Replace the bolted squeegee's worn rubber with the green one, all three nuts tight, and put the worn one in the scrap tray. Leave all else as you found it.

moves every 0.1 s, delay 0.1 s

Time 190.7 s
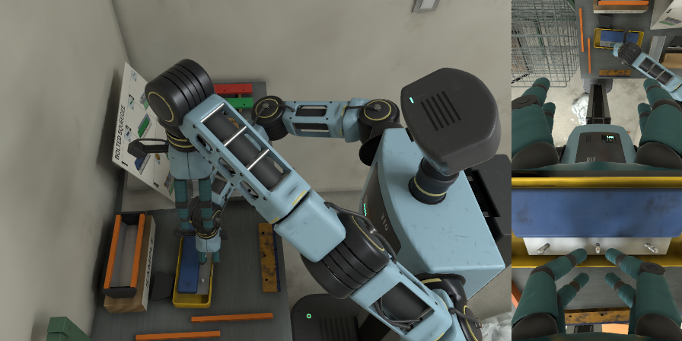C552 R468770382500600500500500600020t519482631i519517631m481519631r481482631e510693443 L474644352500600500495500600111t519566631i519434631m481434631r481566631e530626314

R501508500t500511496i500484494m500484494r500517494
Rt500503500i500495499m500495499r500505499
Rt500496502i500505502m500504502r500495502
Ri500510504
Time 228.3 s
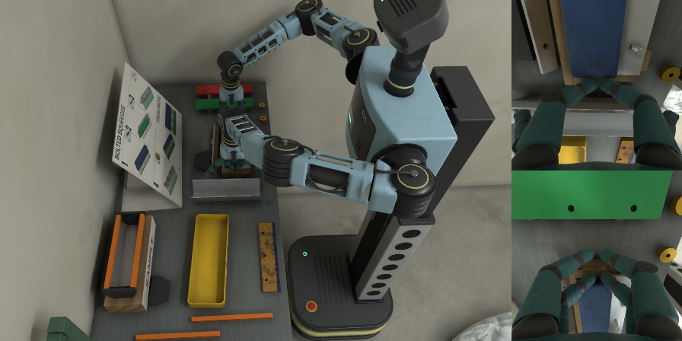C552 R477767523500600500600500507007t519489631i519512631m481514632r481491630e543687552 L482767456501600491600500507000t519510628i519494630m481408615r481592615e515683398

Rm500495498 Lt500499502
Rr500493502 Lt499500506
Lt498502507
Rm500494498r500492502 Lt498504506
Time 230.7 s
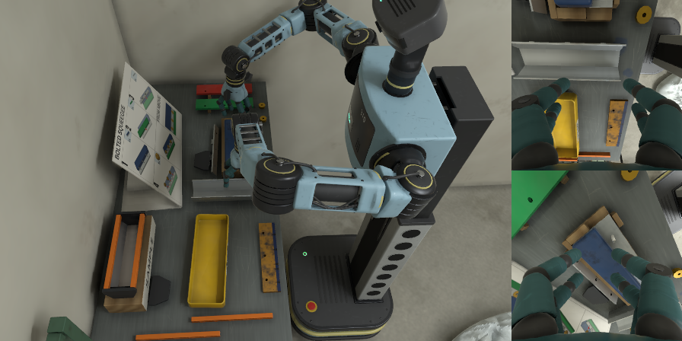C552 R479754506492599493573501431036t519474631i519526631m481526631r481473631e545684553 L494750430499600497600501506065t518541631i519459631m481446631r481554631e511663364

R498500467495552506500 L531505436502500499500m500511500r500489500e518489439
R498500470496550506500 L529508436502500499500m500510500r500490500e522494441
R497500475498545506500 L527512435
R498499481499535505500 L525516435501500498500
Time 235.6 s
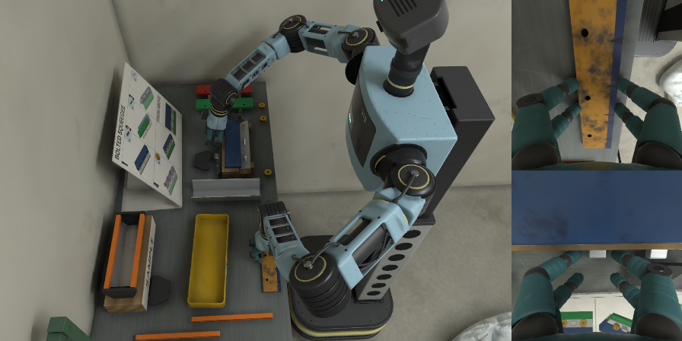C552 R460772496476597499505500400036t519474631i519526631m481526631r481473631e531696541 L510777386500600500600500505044t519531630i519471630m481471630r481531631e529681325

R497486498500500497500t500477500i500524500m500523500r500477500 L500493499
R496483494500500495500t500469500i500532500m500532500r500468500 L501484499
R497486488500500493500 L501475500
R498492480501500490500 L499468500
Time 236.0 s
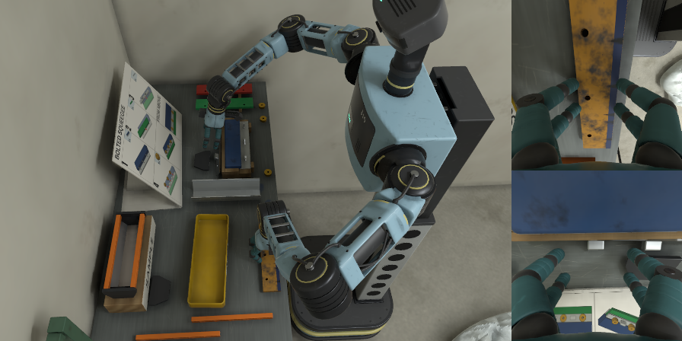C552 R458768495480598499505500400094t519444632i519554632m481554632r481446632e529695540 L509773386500600500600500505044t519531630i519471630m481471630r481531631e531679324

R499497474501501489500t500496499 L495466499
R499502476501501490500r500498499 L482472497500501500500
R500506482500501493500 L469481496
R500510491 L456490495500502499500
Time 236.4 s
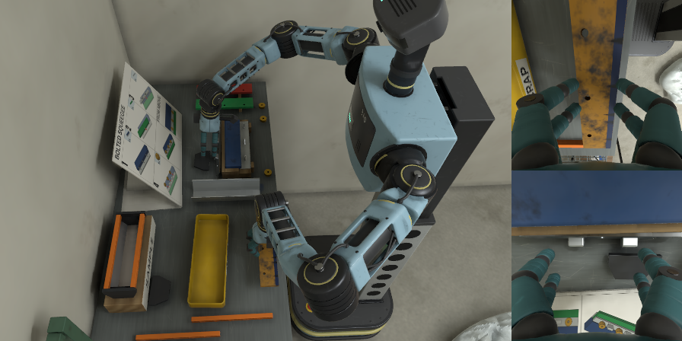C552 R458768487492600500504500400103t519440631i519559631m481560631r481440631e523696533 L505764385500600500600500505044t519531630i519471630m481471630r481531631e532675322

R501512497 L448495494
R501513500 L444497494500502500500
R502513500 L443498493
R502509500 L443499493500502501500e480502523
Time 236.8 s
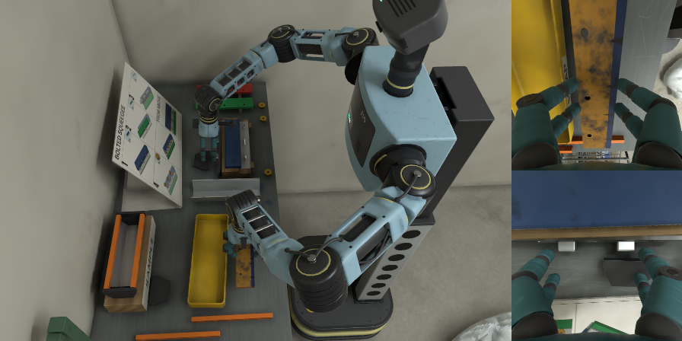C552 R458772486493600500504500400103t519440631i519559631m481560631r481440631e522698531 L487763384501600500600499503044t519531630i519471630m481471630r481531631e527675327

L445499493
L451499494
L459499495500501502500
L474499497
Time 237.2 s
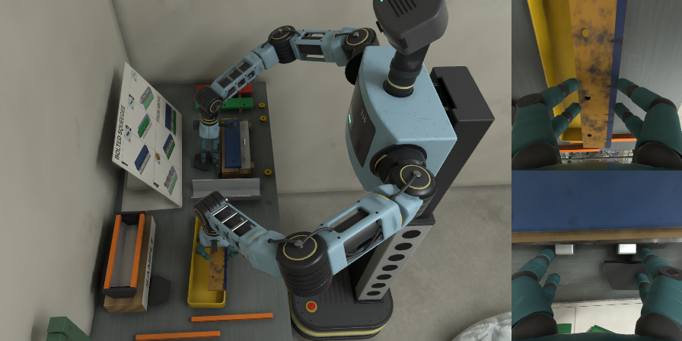C552 R458773486492600499504499400103t519440631i519559631m481561631r481440631e522698531 L470763382501600501600499501044t519531630i519471630m481471630r481531631e521676334

hold
Rm500498501
hold
hold
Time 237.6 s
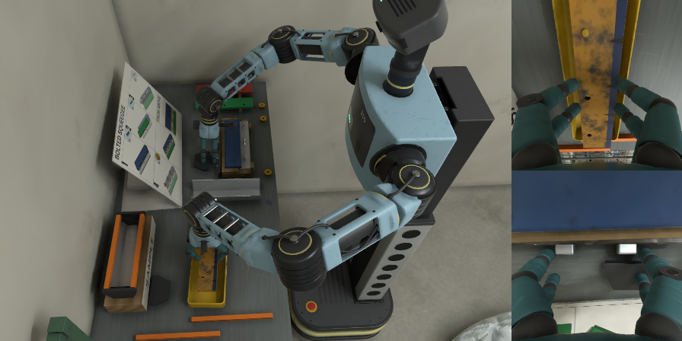C552 R458773486492600499504499400103t519440631i519559631m481561631r481440631e522698531 L467763381500600500600500501044t519531630i519471630m481471630r481531631e520676336

R502500500501500504500 L500504502495500500500
R503500500501500508500m500498501 L499509504491500500500
R504500500501500511500m500498501 L499512506488500500500
R504500501501500511500 L500513507487500500500
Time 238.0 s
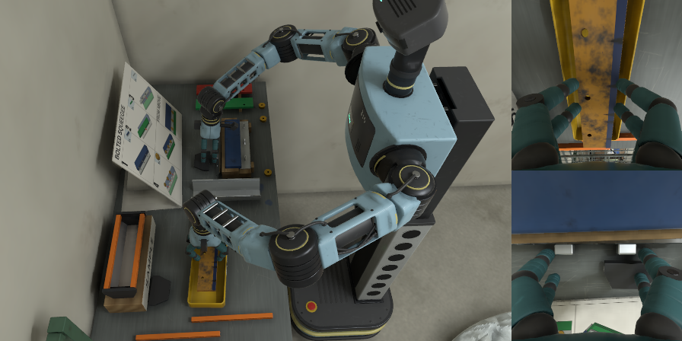C552 R458773486486599499503500400103t519440631i519559631m481561631r481440631e524698533 L466765382500600493600500501044t519531630i519471630m481471630r481531631e518677340

L501512506489500500500
R503500500500499504500m500497500 L501511503
L501511501
Rm500498500 L501511500
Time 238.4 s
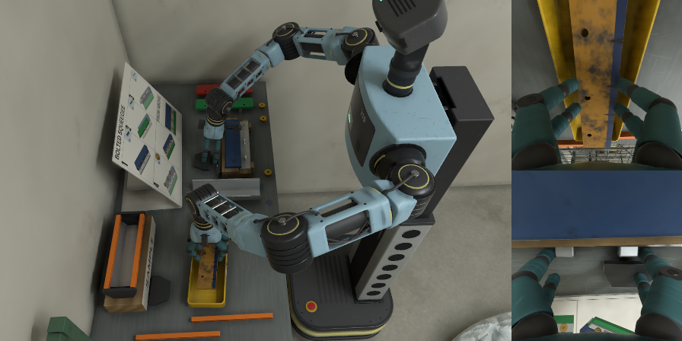C552 R459773487479598499504500400103t519440631i519559631m481559631r481440631e526698536 L466769383500599483600500501044t519531630i519471630m481471630r481531631e515679346

L501508500
hold
hold
Rm500500501
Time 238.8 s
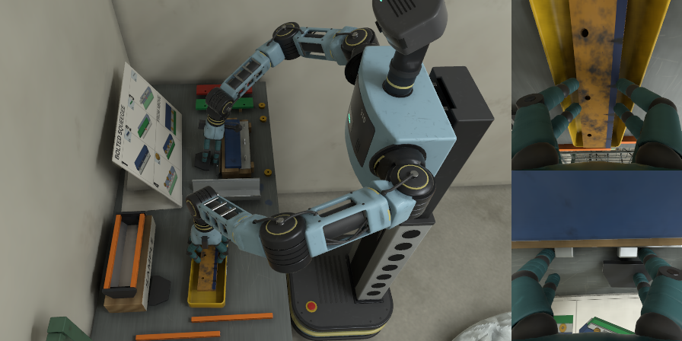C552 R459773486479598499504500400103t519440631i519559631m481559631r481440631e526698536 L466771383500599483600500501044t519531630i519471630m481471630r481531631e515680346

hold
hold
R501499500500500503500t500512500i500489500m500489500r500512500 Lt500492499i500512498m500512498r500487498
R502499500500500506500m500490499e502497504 Lt500499500i500499500m500499500r500499500
R502499500t500511500i500489500m500490499r500512500 Lt500502500i500498500m500498500r500502500
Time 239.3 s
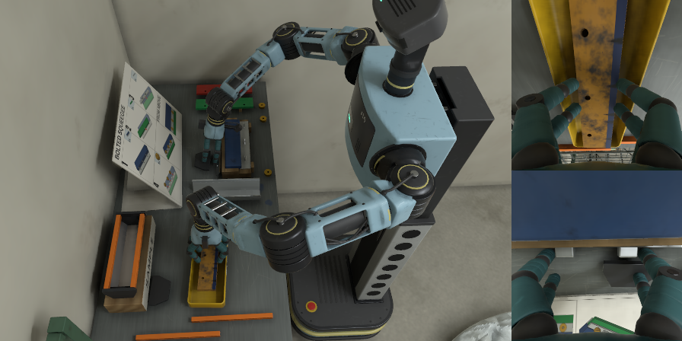C552 R459773486478597499504500400094t519445631i519556631m481555632r481445631e527698536 L466771383500599483600500501045t519531630i519470630m481470630r481532631e515680346

Rt500497500i500502500m500497499r500505500 L501498500t500503500i500498500m500498500r500503500
Rm500496500r500503500 L501489499
Rt500509501i500488502m500492501r500508501 L501479499i500498500m500498500
Rt500518501i500477502m500482501r500518500 L502469499m500497500
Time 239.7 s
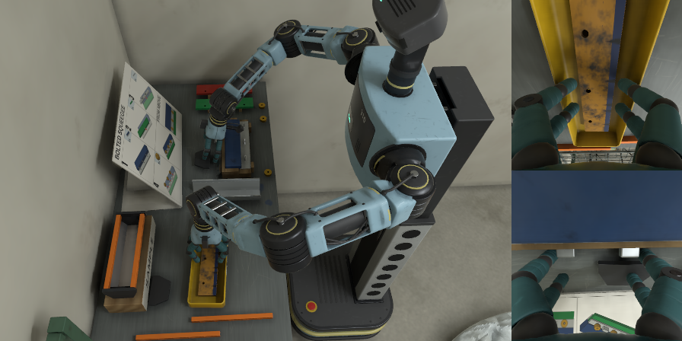C552 R459773487474597499504500400097t519444631i519558631m481548631r481453631e527697537 L466770383500599483600500501050t519534630i519468631m481468631r481534631e515679345

Rt500522500i500469500m500476499r500524498 L503464499i500498500
Ri500469500m500481499 L507461497
Rt500518501i500471501m500494500r500510499 L512461495502499500500t500501501i500499501
Rt500514501i500478502m500511501r500496501 L525460490505498500500e517477472
